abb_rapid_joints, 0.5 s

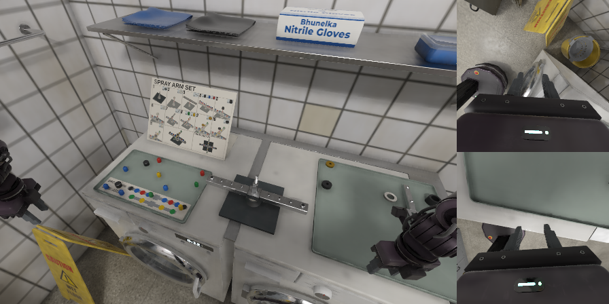R joints 103 81 -125 115 -68 -7 -60, 369 -370 79, 0 0 -100, 4 -100 0, 46. L joints 87 68 -120 44 -65 22 -3, 424 669 60, 0 0 -100, 97 25 0, 39. Torso joints 812. Base. Camera 142 15 678, 72 8 -69, 11 -99 0
T_ROB_R: MoveAbsJ [103.2,80.5,-125.0,114.8,-68.5,-7.2,-60.3], vmax, fine, tool0;
T_ROB_R: g_MoveTo 45.6;
T_ROB_L: MoveAbsJ [87.3,67.6,-120.5,44.0,-64.5,22.2,-3.4], vmax, fine, tool0;
T_ROB_L: g_MoveTo 39.0;
Set_torso [811.9];
Set_base [0.0,0.0,0.0];

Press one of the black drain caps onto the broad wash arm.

T_ROB_R: MoveAbsJ [103.2,80.3,-125.0,114.5,-68.5,-7.0,-60.3], vmax, fine, tool0;
T_ROB_L: MoveAbsJ [87.2,67.2,-120.5,43.6,-64.6,22.4,-3.4], vmax, fine, tool0;
Set_base [3.6,2.1,-1.8];
